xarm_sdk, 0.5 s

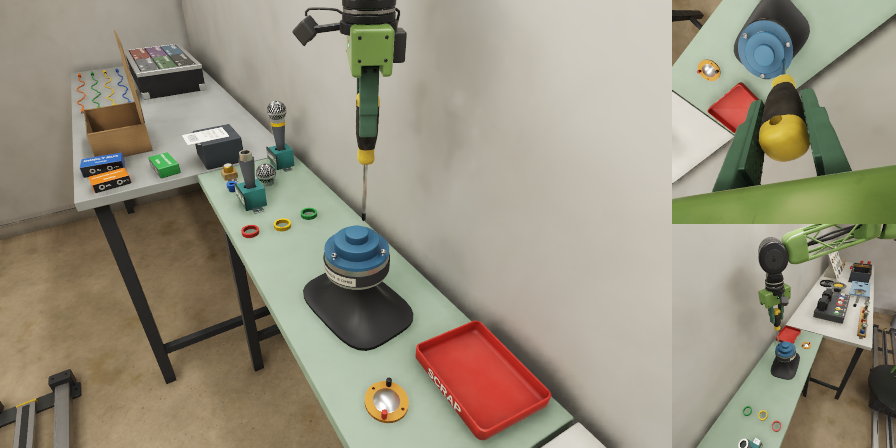R 1030 -103 304, 0 0 -100, 91 42 0, 32. Base. Camera 504 -286 530, 75 33 -57, 39 -92 -2
arm.set_servo_cartesian([1029.7, -103.3, 304.5, -179.9, -0.2, 114.9])
arm.set_gripper_position(264)
base.move(0.0, 0.0, 0.0)

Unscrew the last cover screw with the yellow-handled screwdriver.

arm.set_servo_cartesian([1030.9, -89.0, 304.5, -179.9, -0.2, 69.6])
arm.set_gripper_position(0)
